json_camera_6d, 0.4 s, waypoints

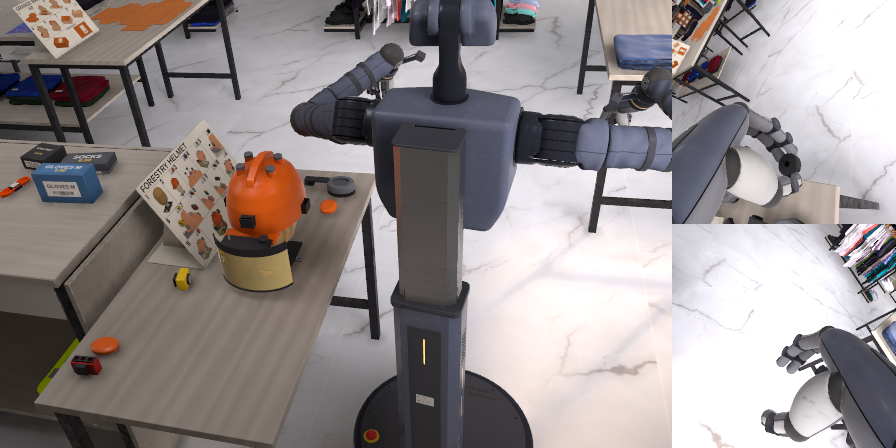R 750 -234 1763, 9 81 58, -31 -53 79, 51, tips 15 14 124, 23 80 126, 6 79 125, -10 40 66, -22 39 59. L 152 -386 2066, 7 80 59, 32 54 -77, 17, tips 16 -28 125, 25 -60 125, 7 -61 125, -10 -43 56, -22 -42 51. Base. Camera 1163, -9 -81 -58
{"right": {"position": [0.750, -0.234, 1.763], "rotation": [-0.945, 0.254, -0.204, -0.313, -0.530, 0.789], "gripper": 0.051, "thumb": [0.015, 0.014, 0.124], "index": [0.023, 0.080, 0.126], "middle": [0.006, 0.079, 0.125], "ring": [-0.010, 0.040, 0.066], "little": [-0.022, 0.039, 0.059]}, "left": {"position": [0.152, -0.386, 2.066], "rotation": [0.945, -0.242, 0.222, 0.322, 0.544, -0.775], "gripper": 0.017, "thumb": [0.016, -0.028, 0.125], "index": [0.025, -0.060, 0.125], "middle": [0.007, -0.061, 0.125], "ring": [-0.010, -0.043, 0.056], "little": [-0.022, -0.042, 0.051]}, "base": [0.000, 0.000, 0.000]}

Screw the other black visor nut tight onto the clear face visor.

{"right": {"position": [0.751, -0.234, 1.764], "rotation": [-0.946, 0.253, -0.205, -0.313, -0.534, 0.785], "gripper": 0.051, "thumb": [0.014, 0.013, 0.124], "index": [0.023, 0.079, 0.125], "middle": [0.006, 0.079, 0.125], "ring": [-0.010, 0.040, 0.066], "little": [-0.021, 0.039, 0.059]}, "left": {"position": [0.154, -0.386, 2.069], "rotation": [0.942, -0.244, 0.231, 0.330, 0.541, -0.774], "gripper": 0.003, "thumb": [0.018, -0.050, 0.117], "index": [0.023, -0.051, 0.122], "middle": [0.005, -0.051, 0.120], "ring": [-0.010, -0.043, 0.056], "little": [-0.021, -0.042, 0.051]}, "base": [-0.035, 0.000, 0.000]}
